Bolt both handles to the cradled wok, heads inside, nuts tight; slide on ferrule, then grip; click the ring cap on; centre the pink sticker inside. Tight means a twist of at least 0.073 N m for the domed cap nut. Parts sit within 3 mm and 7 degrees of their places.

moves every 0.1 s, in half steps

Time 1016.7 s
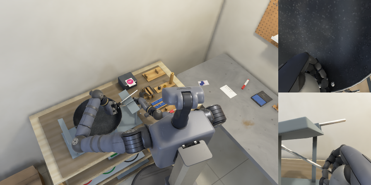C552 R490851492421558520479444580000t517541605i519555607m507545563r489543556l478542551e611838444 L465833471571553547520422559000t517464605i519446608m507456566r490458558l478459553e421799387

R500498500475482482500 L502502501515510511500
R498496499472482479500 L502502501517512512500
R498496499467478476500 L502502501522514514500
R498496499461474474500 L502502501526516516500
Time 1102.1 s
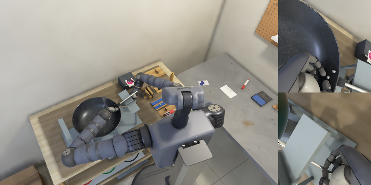C552 R492851487512539409434572522000t517542605i519556607m507545563r489543556l478542551e562792478 L462832468566554552575445462005t518469606i519441608m507456565r490458558l478459553e415785361

L489498491505514504500m499500506r500501505l501502505
L492498494503510503500m499500506r500500504
Lm500500505r500499503l500500503
Li500500499m500500502r500500502l500500502
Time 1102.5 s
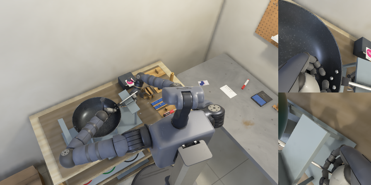C552 R492851487511539409434572523000t517542605i519556607m507545563r489543556l478542551e562792478 L461832467569554549573448455004t518467606i518439608m506456572r490459563l479460557e415781359

Lm500500502
Lr500501501
Lr500501501l500501501
R502500501 Lm500500501r500501501
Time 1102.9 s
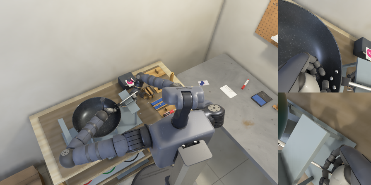C552 R492851487511539409434572523000t517542605i519556607m507545563r489543556l478542551e562792478 L461832467568554549573448455004t518467606i518439608m506457574r490460565l478461559e415781359

hold
hold
hold
R502500501
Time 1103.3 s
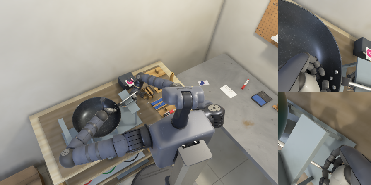C552 R492851487511539409434572523000t517542605i519556607m507545563r489543556l478542551e562792478 L461832467568554549573448455004t518467606i518439608m506457574r490460566l478461560e415781359

R502502501
R499502502
hold
R499500502
